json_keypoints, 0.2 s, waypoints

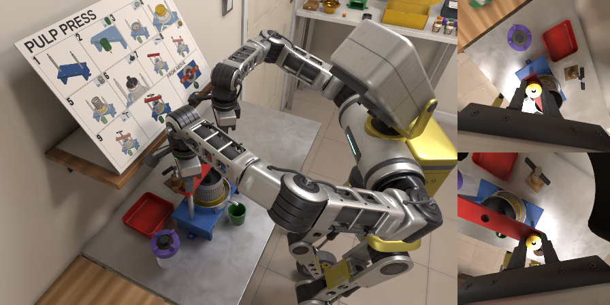R 453 -107 242, 6 -4 -100, 19 -98 5, 29. L 543 67 241, 6 -4 -100, 32 -95 5, 29. Base. Camera 439 612 894, -1 -71 -71, -100 2 -1
{"right": {"points": [445.2, -102.7, 361.5, 447.9, -83.7, 240.6, 457.3, -131.3, 243.1]}, "left": {"points": [535.7, 71.0, 360.9, 550.6, 43.2, 242.5, 535.0, 90.0, 239.8]}, "base": [0.0, 0.0, 0.000]}

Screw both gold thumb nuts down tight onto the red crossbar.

{"right": {"points": [445.1, -102.4, 361.6, 455.5, -96.7, 241.7, 449.7, -116.2, 242.0]}, "left": {"points": [535.6, 71.4, 360.9, 541.2, 56.9, 241.5, 544.2, 76.7, 240.9]}, "base": [-0.2, 0.1, 0.000]}
